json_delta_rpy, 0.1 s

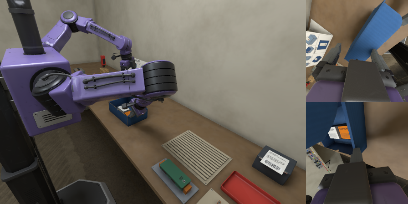R 415 -69 83, -3 58 -82, 5 -81 -58, 0. L 506 89 257, 20 1 -98, -88 -43 -18, 94. Base. Camera 31 -711 563, 57 68 -46, 78 -63 5

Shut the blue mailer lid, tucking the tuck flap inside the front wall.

{"left": {"position": {"x": 1.9, "y": -0.1, "z": -10.0}, "rotation": {"roll": 0.0, "pitch": 1.9, "yaw": 0.0}}}
